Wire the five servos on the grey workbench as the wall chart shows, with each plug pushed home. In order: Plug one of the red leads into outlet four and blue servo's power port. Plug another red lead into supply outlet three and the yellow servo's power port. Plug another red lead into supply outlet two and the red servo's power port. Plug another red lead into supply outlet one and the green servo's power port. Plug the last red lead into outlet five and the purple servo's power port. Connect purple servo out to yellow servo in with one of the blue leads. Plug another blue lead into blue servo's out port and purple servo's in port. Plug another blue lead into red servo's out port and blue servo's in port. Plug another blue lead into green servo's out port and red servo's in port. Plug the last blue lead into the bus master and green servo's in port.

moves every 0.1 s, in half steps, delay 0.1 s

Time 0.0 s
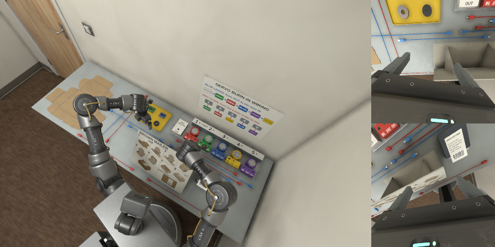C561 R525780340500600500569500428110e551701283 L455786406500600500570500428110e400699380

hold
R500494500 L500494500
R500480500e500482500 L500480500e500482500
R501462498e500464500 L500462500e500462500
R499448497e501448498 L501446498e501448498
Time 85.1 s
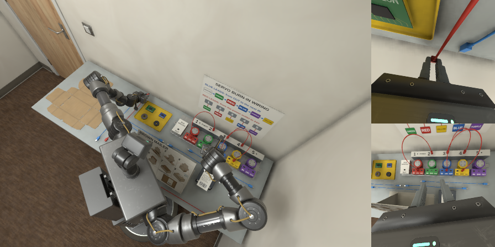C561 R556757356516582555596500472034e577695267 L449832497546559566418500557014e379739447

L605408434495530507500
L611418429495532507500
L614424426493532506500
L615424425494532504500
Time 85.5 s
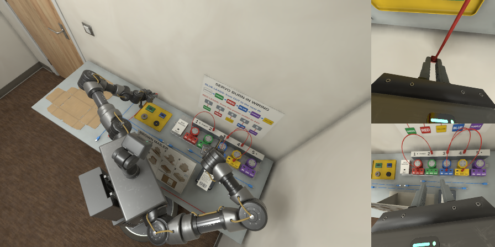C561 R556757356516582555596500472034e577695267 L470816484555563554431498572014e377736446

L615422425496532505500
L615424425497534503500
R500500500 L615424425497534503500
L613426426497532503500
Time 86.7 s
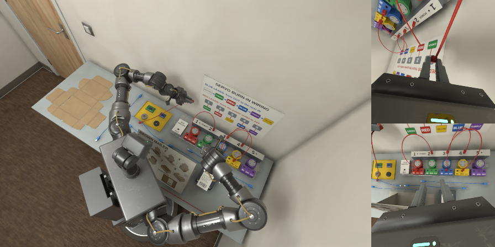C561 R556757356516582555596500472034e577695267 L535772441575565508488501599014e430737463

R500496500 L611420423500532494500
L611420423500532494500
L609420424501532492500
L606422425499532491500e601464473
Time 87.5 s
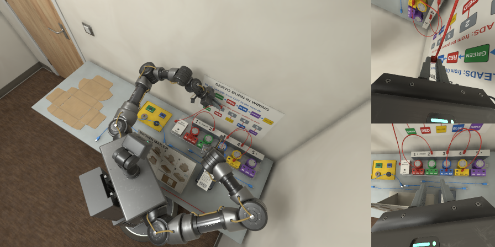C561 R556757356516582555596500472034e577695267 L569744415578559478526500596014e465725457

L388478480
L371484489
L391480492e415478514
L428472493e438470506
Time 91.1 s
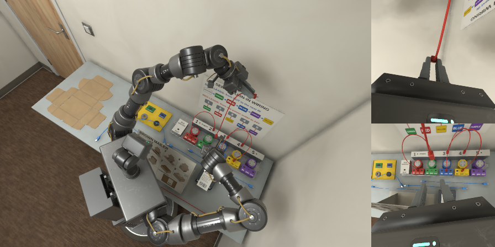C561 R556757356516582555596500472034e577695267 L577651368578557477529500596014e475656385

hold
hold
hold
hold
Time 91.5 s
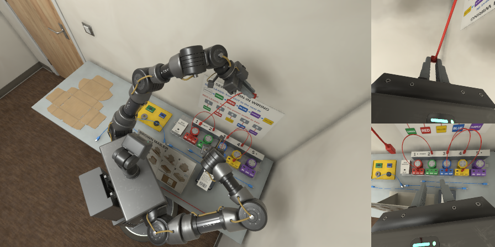C561 R556757355516582555596500472034e577695267 L577651368578557476529500596014e475656385

hold
hold
hold
hold
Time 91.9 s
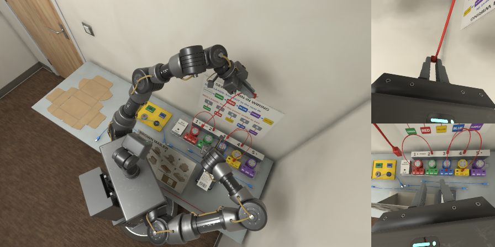C561 R556757356516582555596500472034e577695267 L577651368578557476529500596014e475656385

hold
hold
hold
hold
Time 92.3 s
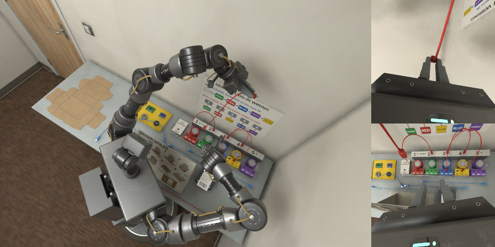C561 R556757356516582555596500472034e577695267 L577651368578557476529500596014e475656385

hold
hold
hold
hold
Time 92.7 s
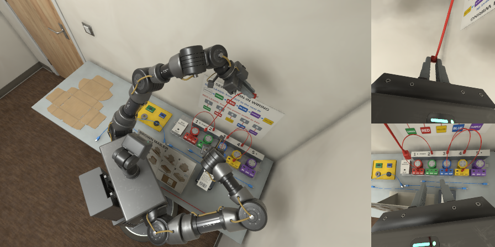C561 R556757356516582555596500472034e577695267 L577651368578557476529500596014e475656385

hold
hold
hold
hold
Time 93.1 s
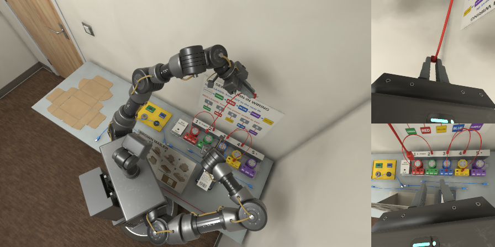C561 R556757356516582555596500472034e577695267 L577651368578557476529500596014e475656385

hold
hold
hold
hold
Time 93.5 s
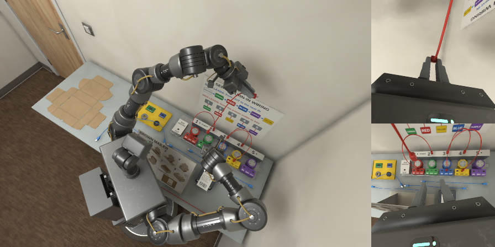C561 R556757356516582555596500472034e577695267 L577651368578557476529500596014e475656385

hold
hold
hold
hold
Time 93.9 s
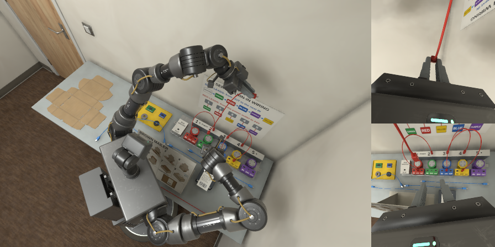C561 R556757356516582555596500472034e577695267 L577651368578557476529500596014e475656385

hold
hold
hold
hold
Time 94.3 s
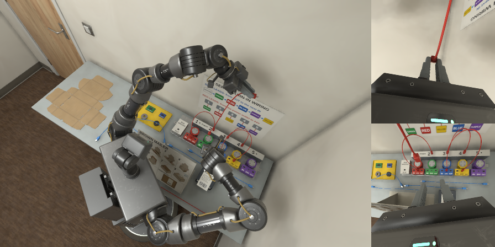C561 R556757356516582555596500472034e577695267 L577651368578557476529500596014e475656385

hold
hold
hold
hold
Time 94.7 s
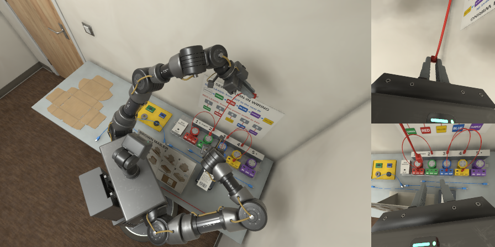C561 R556757356516582555596500472034e577695267 L577651368578557476529500596014e475656385

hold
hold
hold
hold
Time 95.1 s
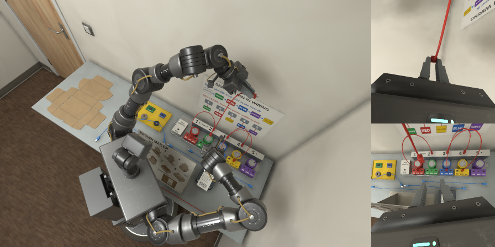C561 R556757356516582555596500472034e577695267 L577651368578557476529500596014e475656385

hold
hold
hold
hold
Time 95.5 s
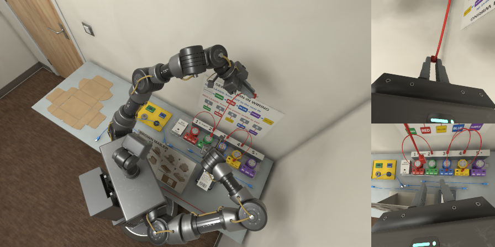C561 R556757356516582555596500472034e577695267 L577651368578557476529500596014e475656385

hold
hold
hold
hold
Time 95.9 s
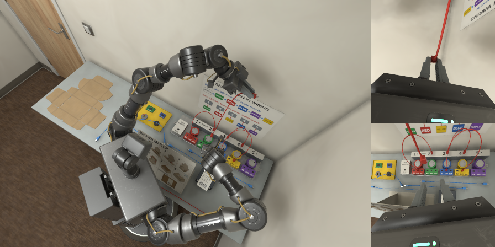C561 R556757356516582555596500472034e577695267 L577651368578557476529500596014e475656385

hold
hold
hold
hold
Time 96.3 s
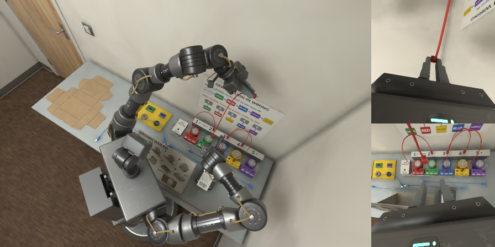C561 R556757356516582555596500472034e577695267 L577651368578557476529500596014e475656385

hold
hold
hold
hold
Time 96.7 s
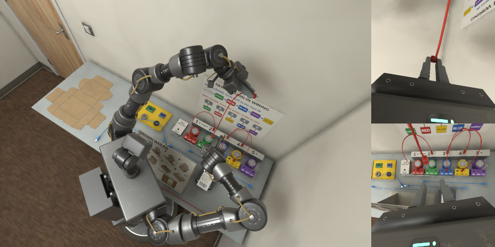C561 R556757356516582555596500472034e577695267 L577651368578557476529500596014e475656385

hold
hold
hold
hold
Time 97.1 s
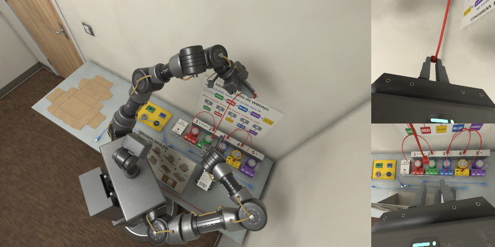C561 R556757356516582555596500472034e577695267 L577651368578557476529500596014e475656385

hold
R501502509
R502504522
R504510545
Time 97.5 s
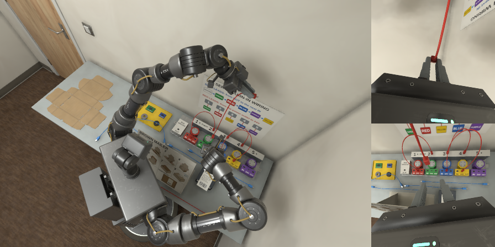C561 R556757357516582555596500472034e577695269 L577651368578557477529500596014e475656385

R508514563502502501500
R512516573
R514516574
R513512554
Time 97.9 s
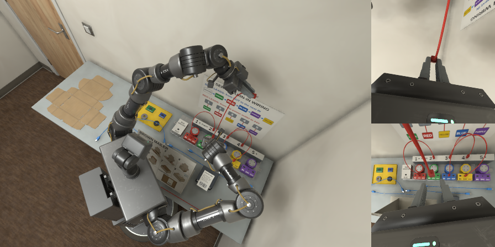C561 R558760370516582555596501471034e576699279 L577651368578557477529500596014e475656385

R509506533
R504502512
hold
hold
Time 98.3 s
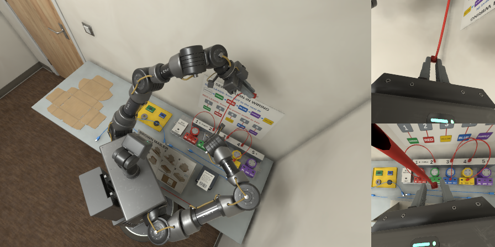C561 R559761374517582555596500471034e576700283 L577651368578557476529500596014e475656385

hold
hold
R499498502501500498466
R500498500
hold
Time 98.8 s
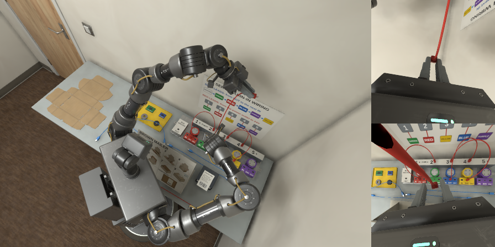C561 R559761375517582555596500471034e576700283 L577651368578557476529500596014e475656385

hold
hold
hold
L496508505497496503500
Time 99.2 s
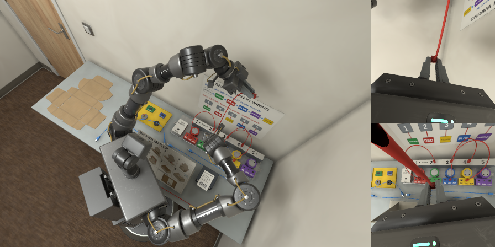C561 R559761374517581555596500471014e576700283 L577651368578557476529500596014e475656385

L491522512489488506500
L481548527474476511500
L469576548459460518500
L458600565446446524500e467536635
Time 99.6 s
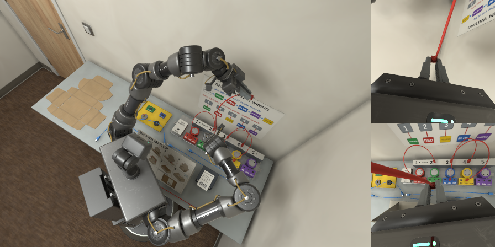C561 R559761374517581556596500471014e576700283 L573661374578560480509521597014e473659398

L452614574438438527500e461542629
R501510503499496502500 L451620571436436527500e455544616
R505526498497486501500 L451622567434434526500e460550603
R512558496497470501500 L453622565437432525500e462552592
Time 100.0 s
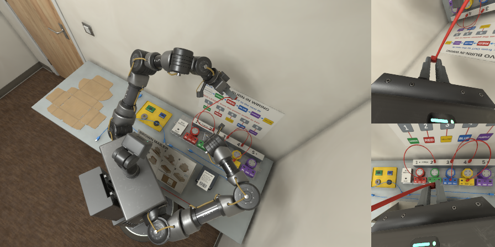C561 R559763375515582555597500474014e577702282 L564681386575564486469553579014e465667421

R520594499496452500500 L452622567437430523500e460550581
R523626507497444501500e541604477 L454622570438428521500e462554575
R519640516500444500500e531612491 L454622570436428520500e468560571
R510644530502452501500e519610512 L453620572437426518500e471564568
